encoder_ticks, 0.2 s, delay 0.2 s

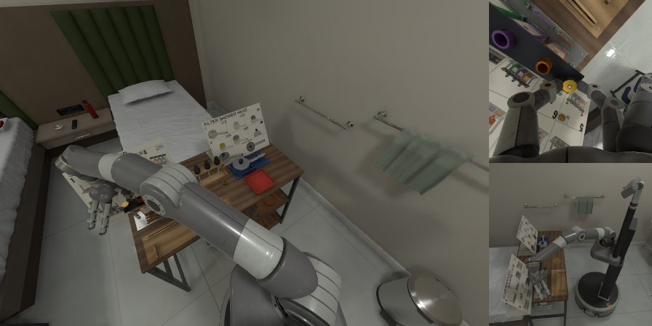R joints -56 62 11 44 -36 89 -118, 439 649 148, 1 0 -100, -91 43 -1, 24, tips 0 -26 176, 30 124 157, 0 21 178, -30 124 157. Torso joints 761. Base. Camera 19 150 823, 67 -6 -74, -8 -100 0
1413,2753,2169,2544,1637,3060,711,24,0,-26,176,30,124,157,0,21,178,-30,124,157,761,0,0,2048

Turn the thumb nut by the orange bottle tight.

1387,2757,2104,2534,1692,3063,1114,6,0,-12,170,30,113,167,0,2,170,-30,112,167,761,0,0,2048
